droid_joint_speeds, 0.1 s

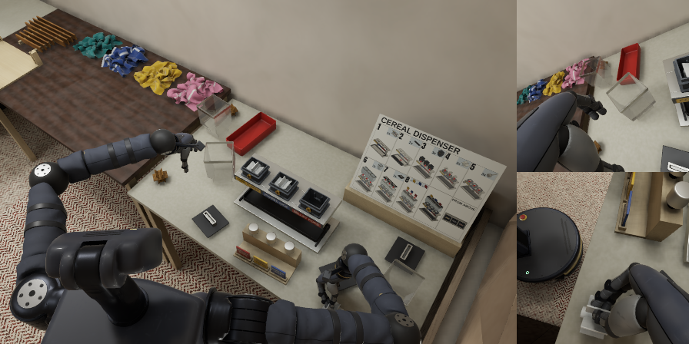R joints 12 77 -44 97 93 -67 -34, 297 -425 56, -57 -16 -80, 50 71 -50, 0, tips 15 39 124, 24 51 125, 6 53 125, -10 40 60, -21 39 54. L joints 94 25 -95 86 61 -69 66, 651 69 308, 0 1 -100, -100 3 0, 77, tips 15 -1 124, 24 -92 126, 6 -93 126, -10 -40 66, -22 -39 59. Torso joints 734. Base. Camera -195 -320 1337, 61 11 -78, 12 -99 -5

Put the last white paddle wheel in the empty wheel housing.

[0.12, 0.25, 0.14, 0.25, 0.20, -0.17, 0.15, 1.00, 0.000, 0.000, 0.000, 0.000, 0.000, 0.000, 0.000, 0.000, 0.000, 0.000, 0.000, 0.000, 0.000, 0.000, 0.000, 0.00, 0.00, 0.00, -0.01, 0.00, 0.00, 0.00, 0.20, 0.000, 0.000, 0.000, 0.000, 0.000, 0.000, 0.000, 0.000, 0.000, 0.000, 0.000, 0.000, 0.000, 0.000, 0.000, 0.000, 0.000, 0.000, 0.00]
